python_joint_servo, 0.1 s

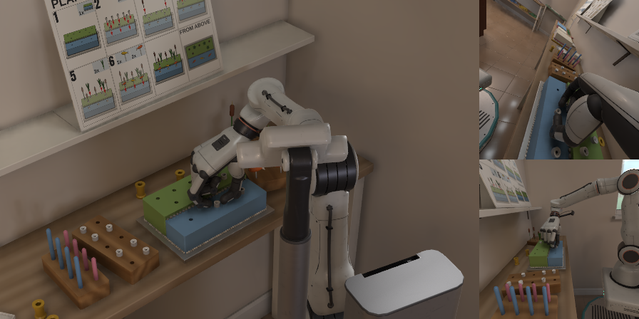R joints 11 2 105 -107 -103 103, 478 68 68, -3 8 -100, -1 100 8, 9, tips 24 45 155, 25 89 157, 9 62 105, -14 57 93, -30 56 84. Torso joints 301. Base. Camera -924 670 1292, 74 -35 -58, -43 -90 0
arm.servo_j([0.189, 0.039, 1.839, -1.874, -1.799, 1.798])
arm.gripper.move(0.009)
arm.move_thumb(0.024, 0.045, 0.155)
arm.move_index(0.025, 0.089, 0.157)
arm.move_middle(0.009, 0.062, 0.105)
arm.move_ring(-0.014, 0.057, 0.093)
arm.move_little(-0.030, 0.056, 0.084)
torso.move(0.301)
base.move(0.000, 0.000, 0.000)

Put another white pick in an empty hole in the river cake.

arm.servo_j([0.184, 0.031, 1.823, -1.863, -1.820, 1.827])
arm.move_ring(-0.014, 0.057, 0.094)
